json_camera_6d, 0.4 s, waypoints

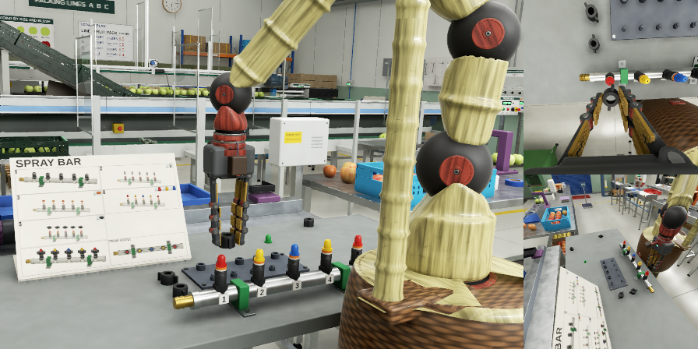R -70 119 1073, -4 98 18, 87 -6 49, 32. Base. Camera 1337, 4 -98 -18
{"arm": {"position": [-0.070, 0.119, 1.073], "rotation": [-0.491, -0.177, 0.853, 0.870, -0.057, 0.489], "gripper": 0.032}, "base": [0.000, 0.000, 0.000]}

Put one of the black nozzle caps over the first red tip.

{"arm": {"position": [-0.069, 0.125, 1.074], "rotation": [-0.491, -0.178, 0.853, 0.871, -0.055, 0.489], "gripper": 0.001}, "base": [0.000, 0.000, 0.001]}
